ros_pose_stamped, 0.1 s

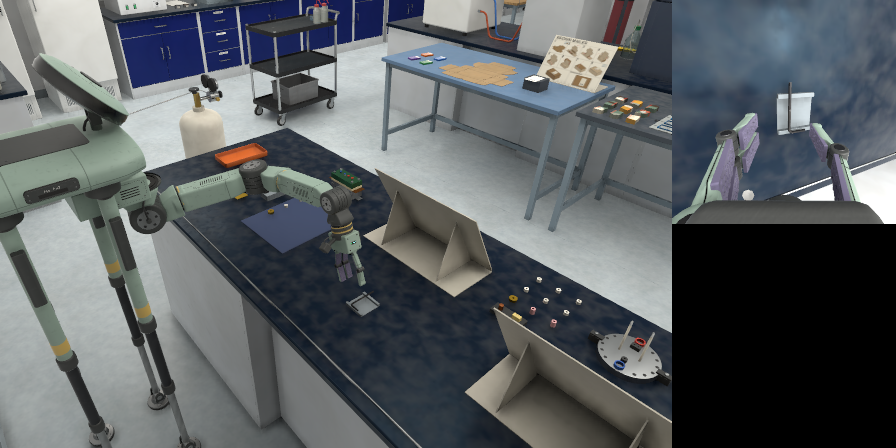R 618 -553 78, 0 -34 -94, -1 -94 34, 66. Base. Camera -125 -1384 1027, 52 64 -56, 77 -63 0
pose: {position: {x: 0.6177, y: -0.5528, z: 0.0782}, orientation: {x: 0.985, y: -0.003, z: -0.001, w: 0.171}}
gripper: {position: 0.0655}
base: {forward: 0.0000, left: 0.0000, turn_left: 0.000}

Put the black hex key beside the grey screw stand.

pose: {position: {x: 0.6179, y: -0.5620, z: 0.0763}, orientation: {x: 0.985, y: -0.003, z: 0.002, w: 0.173}}
